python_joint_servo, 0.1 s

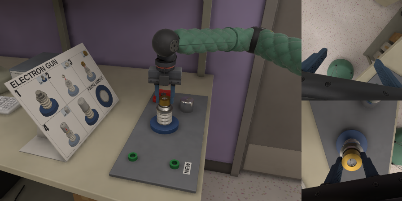R joints -32 85 40 126 91 -99 137, 525 -552 127, 0 0 -100, -97 25 0, 41. L joints 90 13 -62 70 80 -116 55, 903 -24 314, 0 0 -100, 0 -100 0, 110. Torso joints 499. Camera 647 201 557, -8 -87 -49, -99 10 -2
right.servo_j([-0.553, 1.484, 0.694, 2.195, 1.583, -1.724, 2.394])
right.gripper.move(0.041)
left.servo_j([1.574, 0.224, -1.088, 1.227, 1.393, -2.019, 0.962])
left.gripper.move(0.110)
torso.move(0.499)

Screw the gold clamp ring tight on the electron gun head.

right.servo_j([-0.552, 1.483, 0.694, 2.196, 1.584, -1.725, 2.395])
right.gripper.move(0.056)
